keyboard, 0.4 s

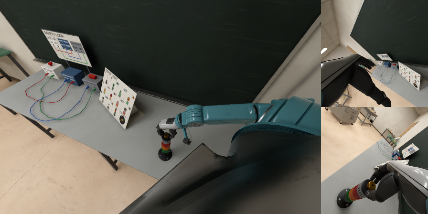R 30 581 325, 1 100 1, -91 1 41, 32, tips 15 23 124, 24 70 125, 6 70 125. L -149 -152 222, -12 98 17, 60 21 -77, 96, tips 15 12 123, 21 -106 124, 4 -106 125. Base. Camera 827, 0 75 66, 100 0 0

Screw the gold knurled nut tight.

R> d1 w2 q32 x1
